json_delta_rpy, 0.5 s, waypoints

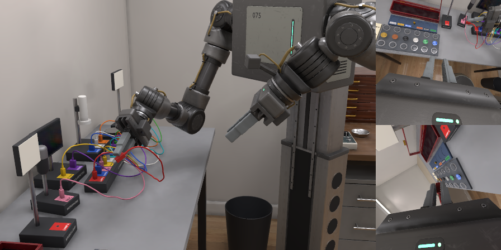R 618 -82 207, 75 45 -49, -52 -5 -85, 12. L 538 270 343, 45 -54 -71, -77 -64 0, 20. Base. Camera 1102 866 625, -57 -76 -31, -80 60 -2

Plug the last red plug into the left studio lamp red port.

{"right": {"position": {"x": 87.0, "y": -13.7, "z": -2.1}, "rotation": {"roll": 19.1, "pitch": 28.5, "yaw": -24.1}, "grip": 0.00}, "left": {"position": {"x": 0.1, "y": 0.2, "z": -0.1}}}
